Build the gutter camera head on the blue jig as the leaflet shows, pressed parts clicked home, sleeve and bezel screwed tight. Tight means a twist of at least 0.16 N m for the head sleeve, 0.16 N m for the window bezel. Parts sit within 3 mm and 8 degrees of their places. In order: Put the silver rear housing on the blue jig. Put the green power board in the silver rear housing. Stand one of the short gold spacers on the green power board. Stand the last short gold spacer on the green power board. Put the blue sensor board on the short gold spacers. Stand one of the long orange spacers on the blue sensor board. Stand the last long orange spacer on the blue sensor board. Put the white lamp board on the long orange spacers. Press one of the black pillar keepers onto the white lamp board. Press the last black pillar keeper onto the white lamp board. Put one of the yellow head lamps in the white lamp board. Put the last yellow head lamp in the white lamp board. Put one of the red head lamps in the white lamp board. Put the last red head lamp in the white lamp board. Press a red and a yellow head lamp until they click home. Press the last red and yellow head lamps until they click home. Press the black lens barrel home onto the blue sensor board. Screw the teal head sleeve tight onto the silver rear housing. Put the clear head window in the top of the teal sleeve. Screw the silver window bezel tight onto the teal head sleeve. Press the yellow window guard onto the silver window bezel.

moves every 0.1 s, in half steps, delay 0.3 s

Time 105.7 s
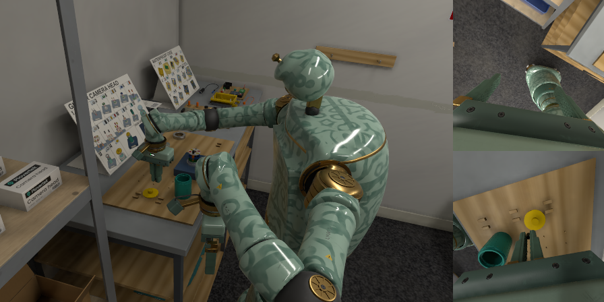C530 R454657479499600500404499528008e495623536 L502638382500600500499500600110e536593319

R559466591
R559466591
R559466591
R557474587
R550486579e572490557
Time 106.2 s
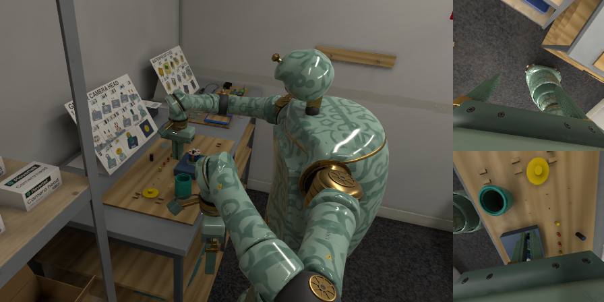C530 R469648502499600500404499528008e508615561 L502638382500600500499500600110e536593319

R534508552
R516526523
R504522507
hold
hold
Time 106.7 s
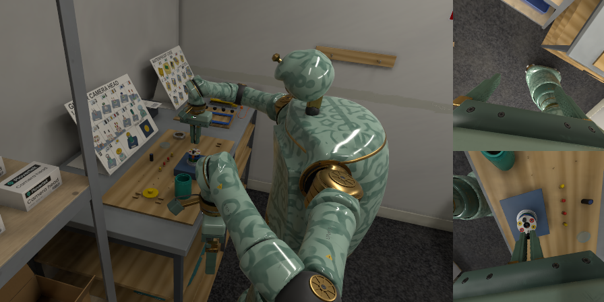C530 R483644522500600500404500528008e525611577 L503638382500600500499500600110e536593319

hold
R500500500
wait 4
R500502500
R500506500
R502506499
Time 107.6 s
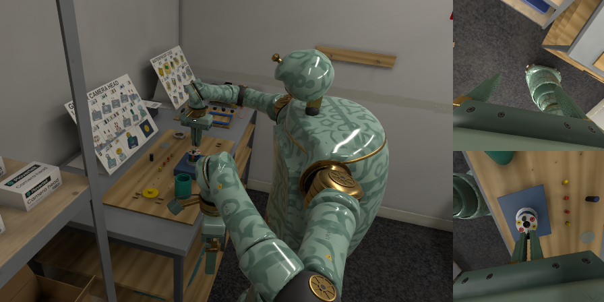C530 R483647523500600500404500528008e527612577 L503638382500600500499500600110e536593319

R502506499
R500508500
R501506502
hold
hold
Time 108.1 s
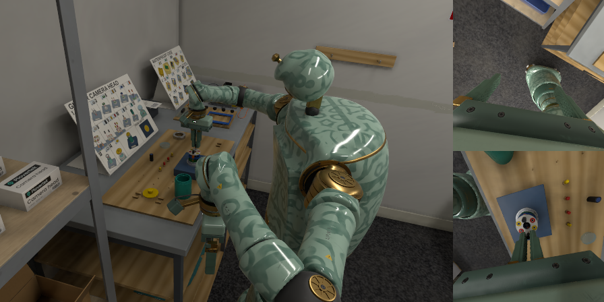C530 R483649523500600500404500528008e527613577 L503638382500600500499500600110e536593319

hold
hold
R500496500
R500492500
hold
R502496499
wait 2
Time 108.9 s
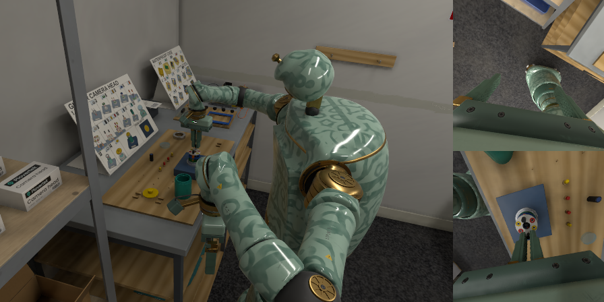C530 R483648523500600500404500528008e527613577 L503638382500600500499500600110e536593319

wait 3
R500502500
R500504500
R500504500499500503500
R502506499
R502506499500500500500
